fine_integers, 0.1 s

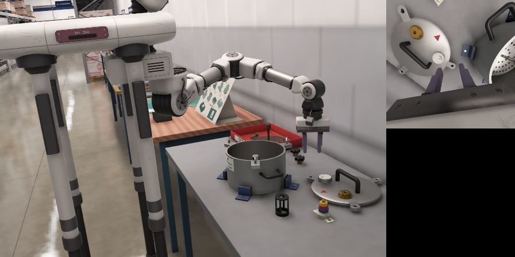R 720 -137 157, -1 1 -100, -89 45 1, 39. Base. Camera -26 -1242 660, 25 92 -29, 95 -29 -9
72045,-13651,15683,16459,-26730,-126,3893,0,0,0

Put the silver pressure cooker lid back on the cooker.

75931,-16956,13983,18877,-25165,-50,3893,-10,2,0
